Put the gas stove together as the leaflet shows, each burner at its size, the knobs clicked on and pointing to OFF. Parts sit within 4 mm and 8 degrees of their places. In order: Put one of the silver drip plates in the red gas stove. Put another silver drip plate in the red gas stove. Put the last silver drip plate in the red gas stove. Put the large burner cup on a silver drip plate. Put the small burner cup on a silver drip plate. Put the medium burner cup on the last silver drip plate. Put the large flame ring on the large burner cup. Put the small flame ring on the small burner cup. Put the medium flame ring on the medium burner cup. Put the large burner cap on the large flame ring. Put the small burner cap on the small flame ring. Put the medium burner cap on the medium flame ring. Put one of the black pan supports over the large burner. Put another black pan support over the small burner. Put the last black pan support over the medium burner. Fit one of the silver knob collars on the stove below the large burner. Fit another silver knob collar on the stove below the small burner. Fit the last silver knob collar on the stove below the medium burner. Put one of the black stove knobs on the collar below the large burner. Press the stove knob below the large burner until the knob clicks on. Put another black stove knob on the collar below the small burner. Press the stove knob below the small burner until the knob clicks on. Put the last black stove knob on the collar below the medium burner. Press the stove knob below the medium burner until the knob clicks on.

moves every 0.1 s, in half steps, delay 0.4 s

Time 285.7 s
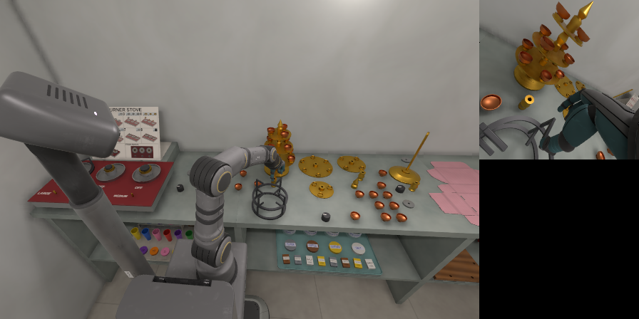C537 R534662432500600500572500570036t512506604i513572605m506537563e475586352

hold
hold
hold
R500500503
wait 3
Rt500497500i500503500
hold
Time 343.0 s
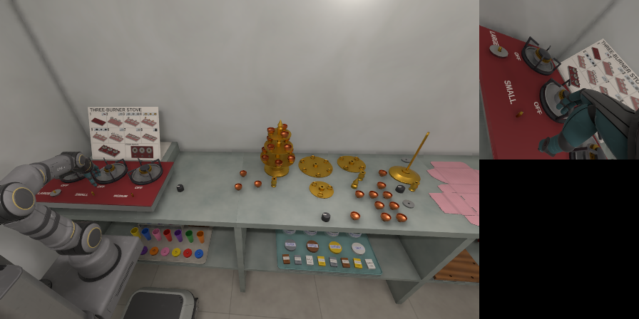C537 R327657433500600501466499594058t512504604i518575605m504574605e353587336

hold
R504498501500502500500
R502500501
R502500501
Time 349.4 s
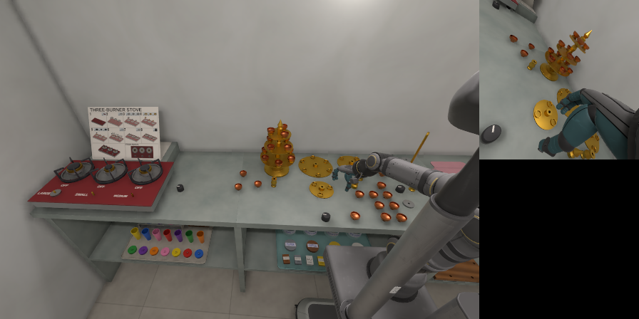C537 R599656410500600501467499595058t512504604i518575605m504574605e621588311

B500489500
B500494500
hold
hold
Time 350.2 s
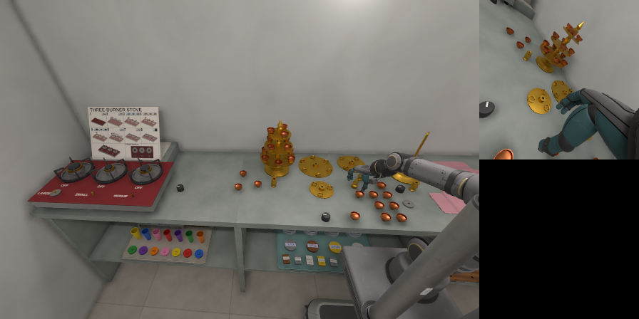C537 R611656409500600501467499595058t512504604i518575605m504574605e631588310

R521510516499502502500
R545522530496506505500e491490538
R579538545495510506500e485486562
R613552557495514506500e491486584
R649566559498520506500e509488600
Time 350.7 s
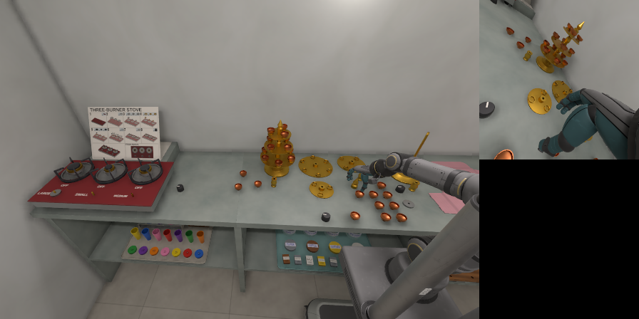C537 R611656409501600501467499595058t512504604i518575605m504574605e631588310

R681576551502528504500e527494606
R706586530504534501500
R716592505504536498500
R709594482502536494500
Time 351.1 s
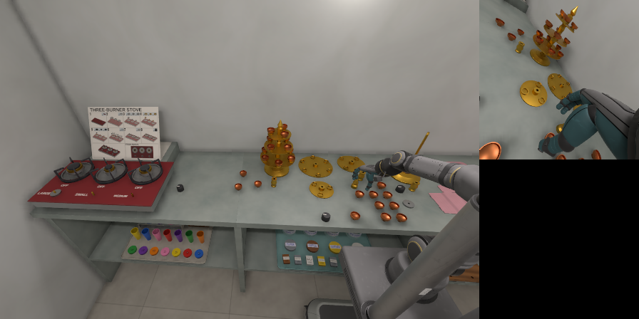C537 R623662416497600498472501596058t512504604i518575605m504574605e630586320

R682586464500532490500e573522556
R641570457499526492500
R594546464500518493500
R547524478
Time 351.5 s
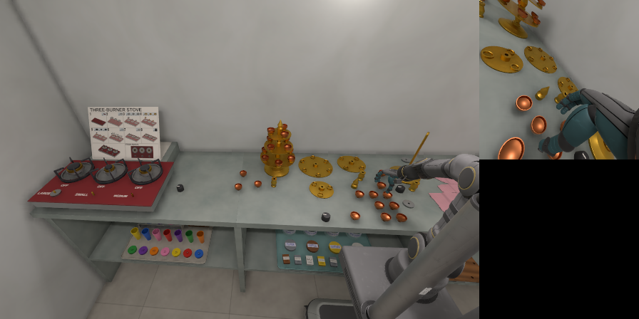C537 R657677423495600500490500600058t512504604i518575605m504575605e636586339

R516508492500504497500
hold
hold
hold
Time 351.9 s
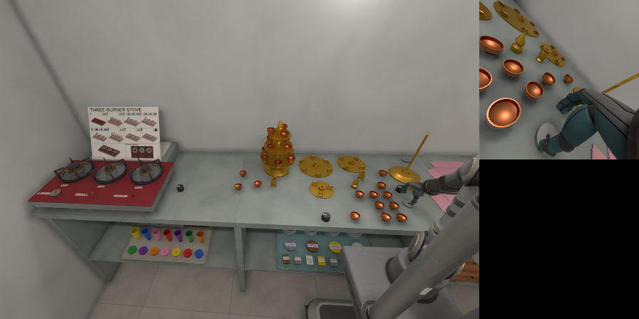C537 R686690416499600501508500600058t512504604i518575605m504575605e649590347

hold
hold
hold
R499500502
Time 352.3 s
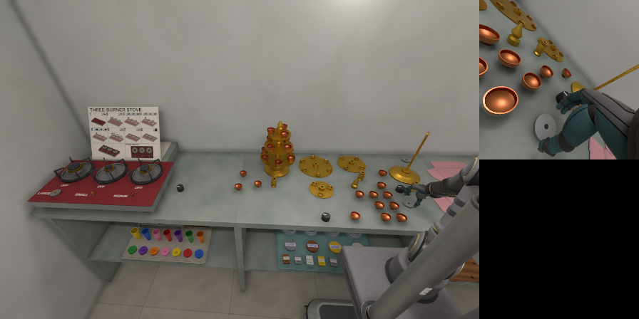C537 R687691415500600500509500600058t512504604i518575605m504575605e649590347

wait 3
Rt500498500i500501500m500502500
R500498500
hold
Ri500501500
hold
hold
R502508501
R503516500
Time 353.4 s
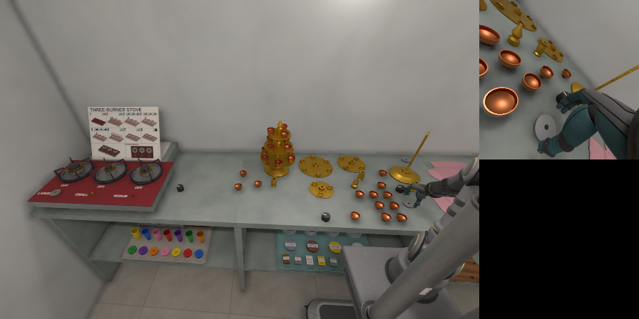C537 R686691415500600500509500600061t512502605i518576605m504576605e649590347

R503526500
R501530498
R501526498
R500518500
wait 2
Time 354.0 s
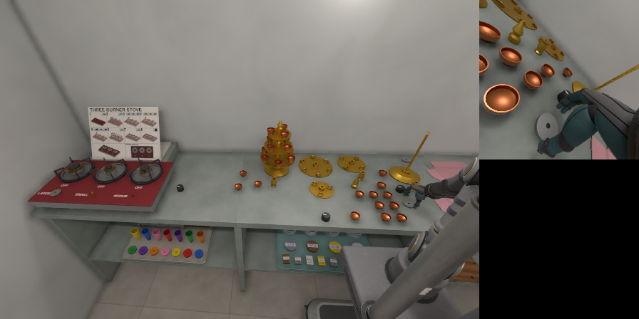C537 R687693415500600500509500600061t512502605i518576605m504576605e650590348

hold
Rt500503500i500497500m500497500
Rt500505500i500495500m500495500
Ri500495500
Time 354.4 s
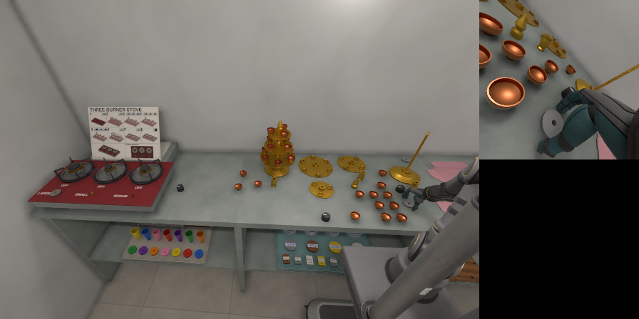C537 R687697415500600500509500600061t512502605i518576605m504576605e652592350

Rt500505500i500495500m500495500
Rt500505500i500495500m500495500
Ri500495500m500495500
Rt500505500i500495500m500495500
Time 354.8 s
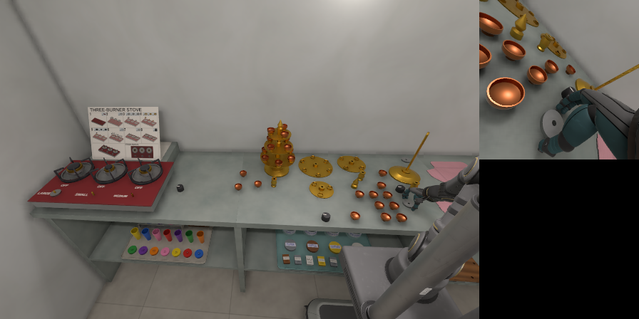C537 R687697415500600500509500600056t512504604i518573605m503574605e652592350

Ri500495500m500495500
Rt500505500i500495500m500495500
Rt501505500i500495500m500495500
Ri500495500m500495500
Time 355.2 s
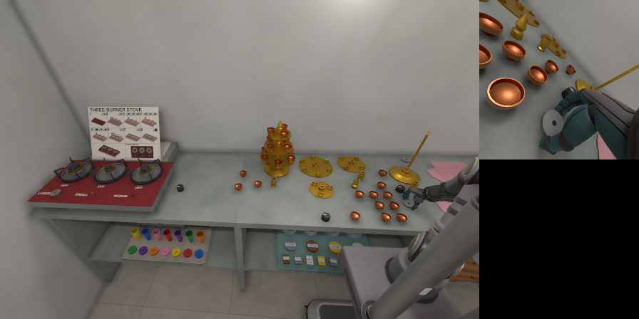C537 R687697415500600500509500600048t512507604i518568605m504569605e652592350

Rt501500500i500495500m500501500
Rt500506500i500496500m500499500
Rt501513499i500493499m500497499
R501500498t501519498i500489498m500494499
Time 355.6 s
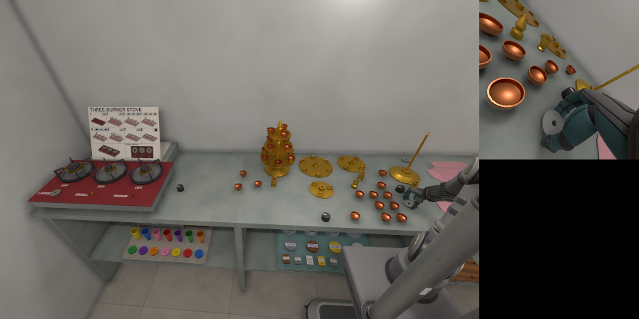C537 R687697415500600500509500600042t512510604i518565606m504564605e652592350

R500490500
R499476502t501518497i499488498m500493499
R490452503t500512498i499491498m500494499
R477432500500498500500
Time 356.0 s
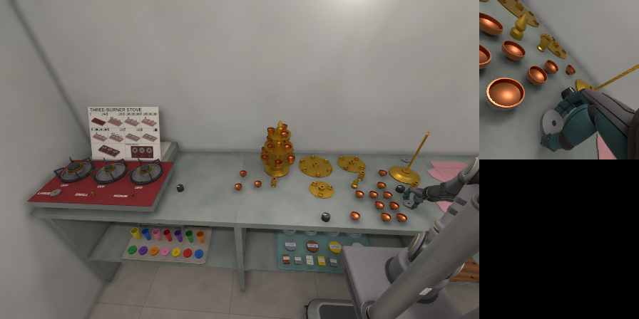C537 R687697415500600500509500600040t513511605i518564606m503564605e652592350

R454420497500494500500
R431416497499490502500i500492499m500495499
R410424496499486502500
R397434496497484500500t501515498i500492499
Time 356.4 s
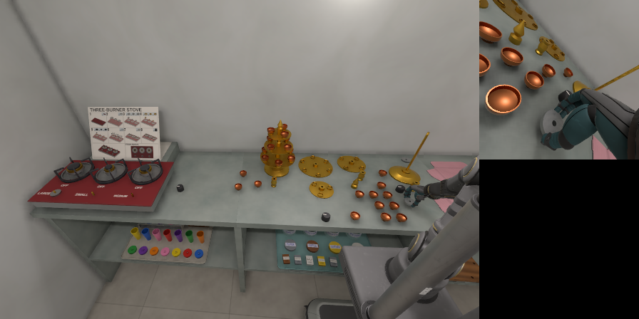C537 R686691415500600500509500600039t513512605i518563605m503563606e650590348

R385444495500482500500t501517497i499490498m501494498
R380452496500482500500t501518497i499489498
R375458495499482502500
R374464496499482502500
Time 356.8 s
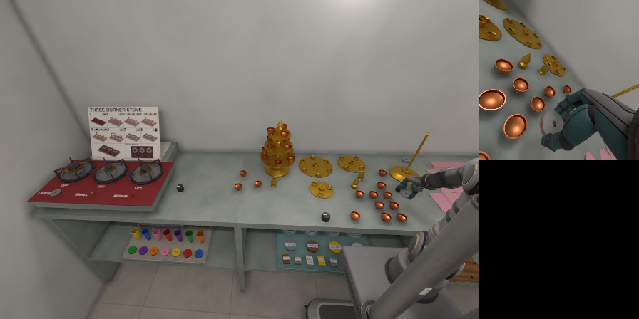C537 R673677414500600500502500600039t512511605i518563605m503563606e638586338

R372468495499480502500
R372472495499480502500
R372474495499482502500
R371474497499482502500e473512466
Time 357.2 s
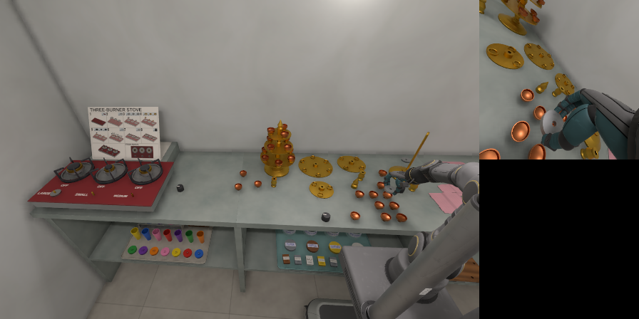C537 R651668413500600500491500600039t512512605i518563605m504563605e628585326

R371474497502482501500e475512470
R375474495502484501500
R387478496500486503500
R404480497499490502500
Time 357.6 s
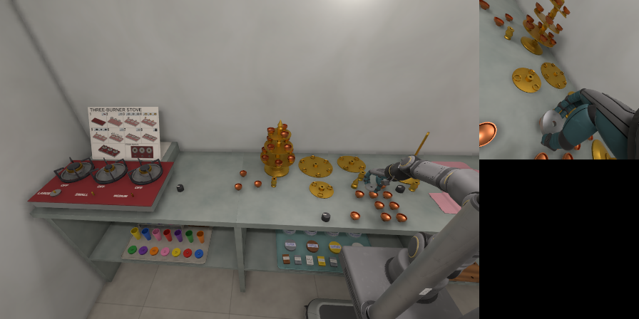C537 R628663412500600499480501598039t512512605i518563605m504563605e622587317

R426484498
R447488500
R469492501
R486496502t501513498i500492499m500495499
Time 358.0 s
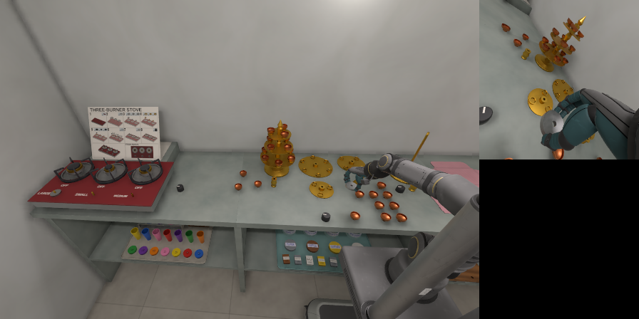C537 R606659411500600500471500596039t512512605i518563605m504563605e618589312

R496498502
hold
hold
R502500501
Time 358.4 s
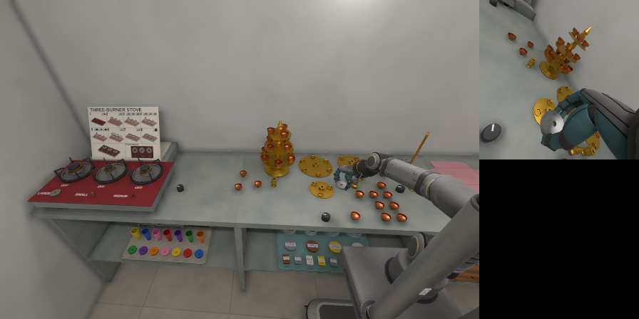C537 R597657411500600500469500595039t512512605i518563605m504563605e616590312

hold
hold
hold
R503500502
R504500501
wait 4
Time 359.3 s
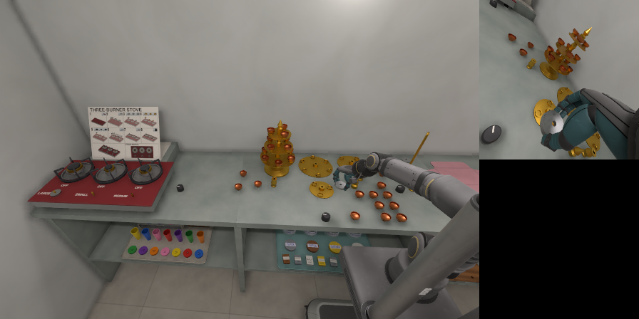C537 R596657411500600500469500595039t512511604i518563606m504563605e616590312

B500502500
B500507500
B500512500
B500516500
B500521500
B500526500
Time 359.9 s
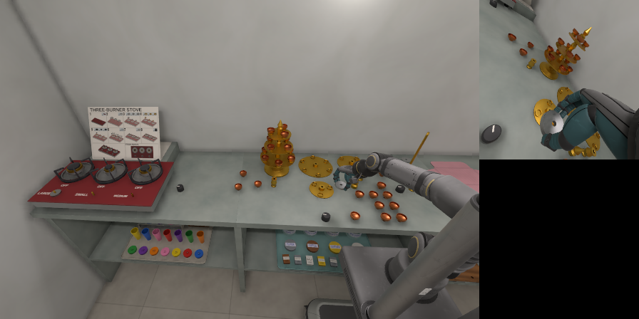C537 R596657410500600500469500595039t512511604i518563606m504563605e616590312

B500531499
B500535499
R500500503 B500539500
B500543500
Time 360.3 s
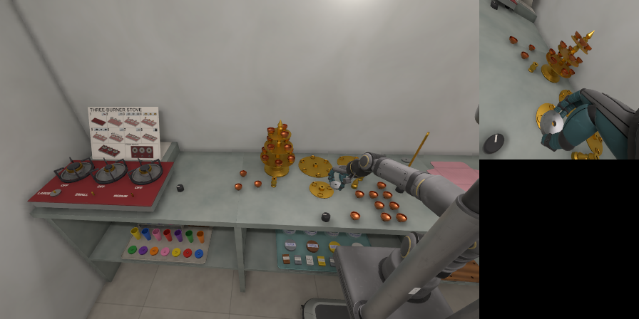C537 R590657411500600500469500595039t512511604i518563606m504563605e609590312

B500547499
B500550499
B500554500
B500558500
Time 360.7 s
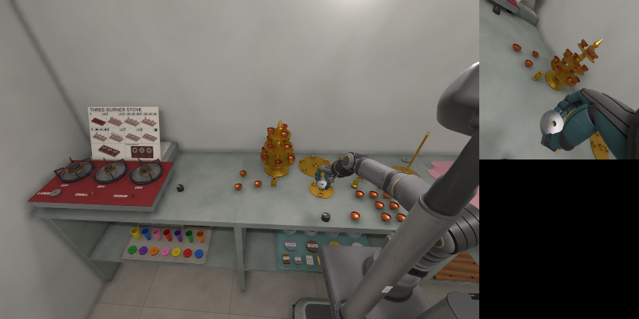C537 R575657412500600500469500595039t512511604i518563606m504563605e595590313

B500561499
B500563499
B500566499
B500568499
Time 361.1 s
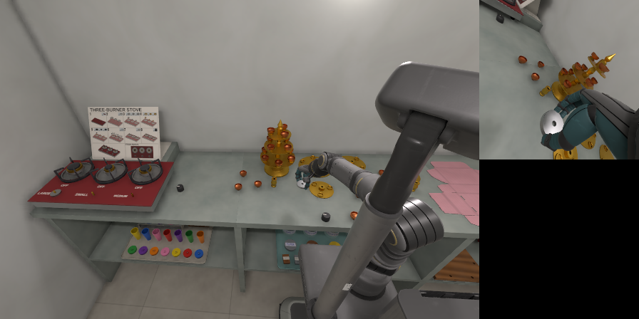C537 R554657414500600500469500595039t512511604i518563606m504563605e573590315

B500570499
B500572500
B500574500
B500574499
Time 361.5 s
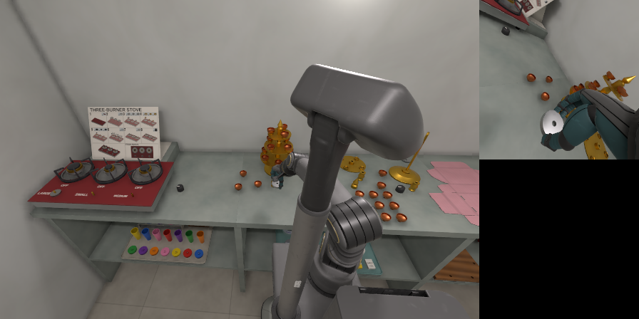C537 R527657416500600500470500595039t512511604i518563606m504563605e546590317

B500575499
B500576499
B500576499
B500576499
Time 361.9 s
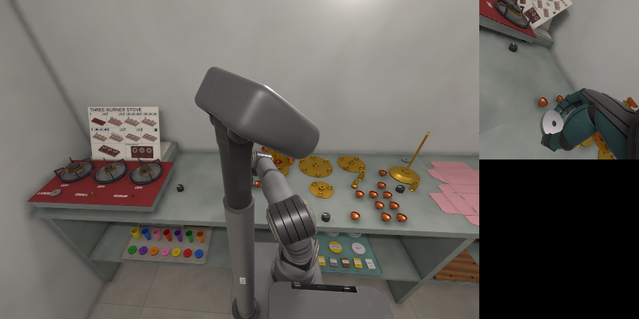C537 R496657419500600500470500595039t512511604i518563606m504563605e515590320

B500575500
B500575500
B500574499
B500572499
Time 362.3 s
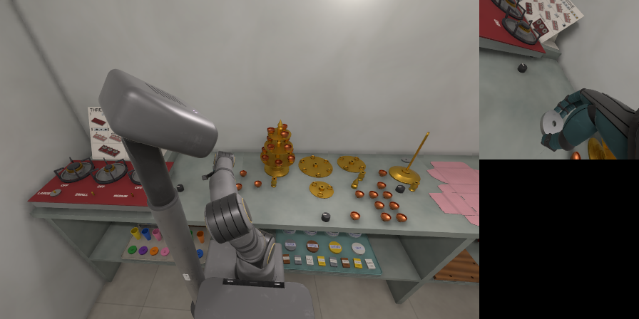C537 R464657422500600500470500595039t512511604i518563606m504563605e483590323

B500570499
B500569499
B500567499
B500564500
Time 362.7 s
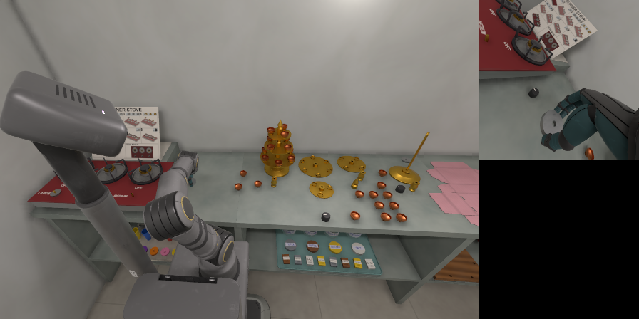C537 R428657425500600500470500596039t512511604i518563606m504563605e443590326

B500561500
B500558499
B500555499
B500551500
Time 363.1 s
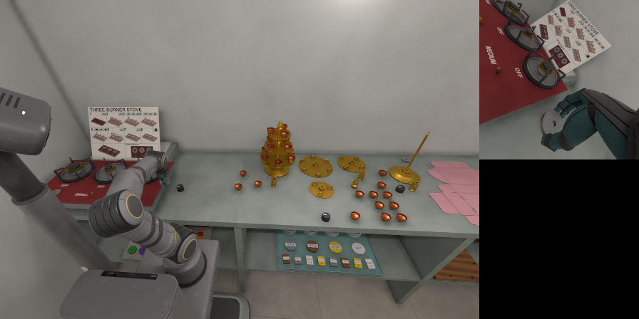C537 R402657427500600500471500596039t512511604i518563606m504563605e421590328

B500548500
B500544499
B500540499
B499535500
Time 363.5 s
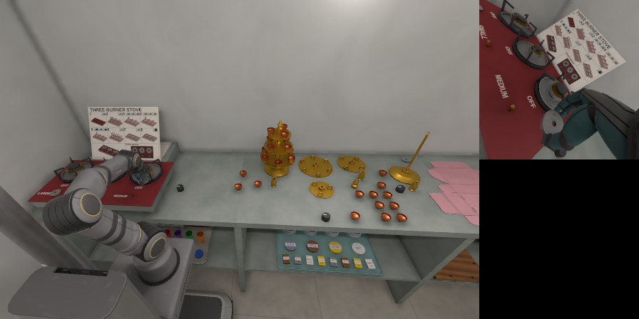C537 R377657430500600500471500596039t512511604i518563606m504563605e395590331

B499531500
B500527500
B501522500
B500517500
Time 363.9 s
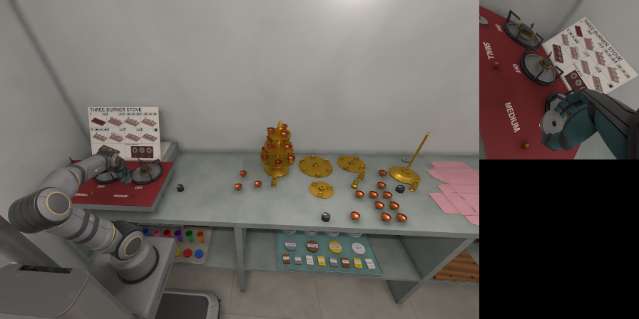C537 R358657432500600500471500596039t512511604i518563606m504563605e376590332

B500513499
B500508499
Rt502513498i498492498
hold
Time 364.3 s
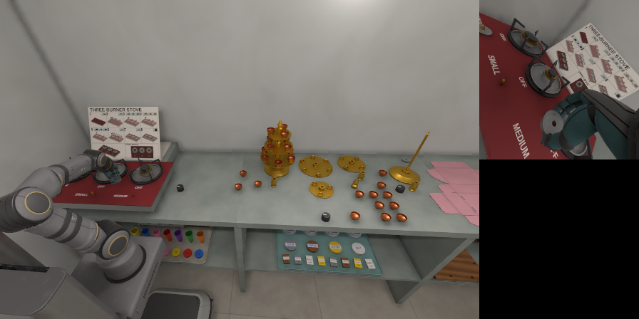C537 R346657433500600500471500596039t512511604i518563606m504563605e364590333

hold
hold
hold
hold
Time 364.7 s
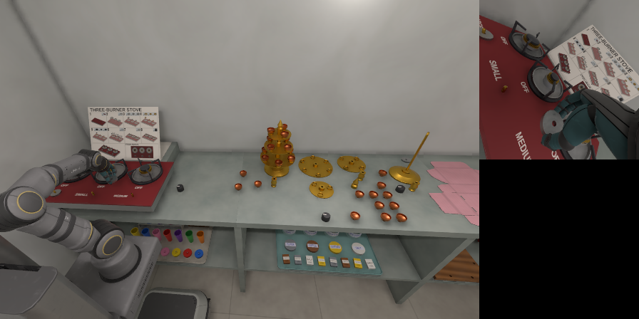C537 R342657433500600500471500596039t512511604i518563606m504563605e360590334

R492500501
R476502502500498500500
R449504504500494500500t500513499i500492499
R426508504501490498500
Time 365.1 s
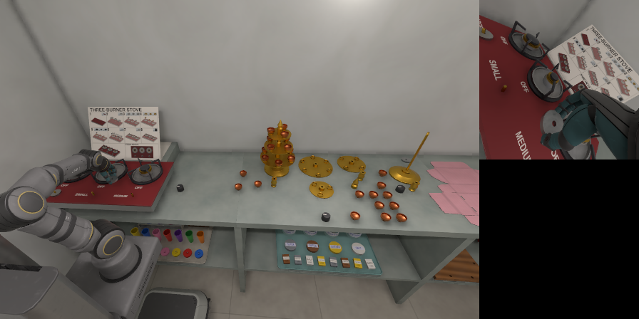C537 R343657433500600500471500596039t513511604i517563605m503563605e361590334

R405514505501486498500
R395522505503484500500
R402528506503486500500t499515498i500491499
R418532505503488500500t499517497i500490498m501494498e481500538
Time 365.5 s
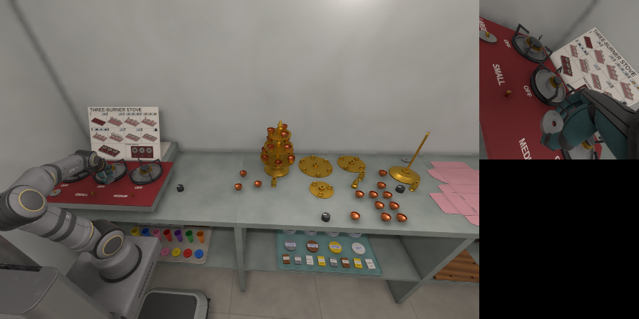C537 R337657433500600500469500595039t513511604i517563605m503563605e360590335

R445534503502492501500t500518497i500489498
R469534501
R489524501
R499514502t501513498i499492498m500495499
